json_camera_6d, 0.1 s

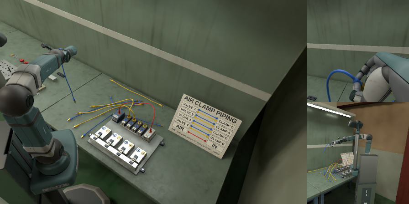R -501 -271 1119, -55 9 83, 62 -62 48, 1, tips 16 34 106, 19 55 109, 7 45 62. Base. Camera 1156, 9 -71 -70
{"arm": {"position": [-0.501, -0.271, 1.119], "rotation": [-0.559, -0.780, -0.280, 0.622, -0.618, 0.481], "gripper": 0.001, "thumb": [0.016, 0.034, 0.106], "index": [0.019, 0.055, 0.109], "middle": [0.007, 0.045, 0.062]}, "base": [0.000, 0.000, 0.000]}

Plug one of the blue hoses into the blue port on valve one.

{"arm": {"position": [-0.481, -0.251, 1.162], "rotation": [-0.612, -0.734, -0.294, 0.621, -0.677, 0.396], "gripper": 0.000, "thumb": [0.018, 0.049, 0.096], "index": [0.024, 0.034, 0.092], "middle": [0.007, 0.045, 0.062]}, "base": [0.000, 0.000, 0.000]}
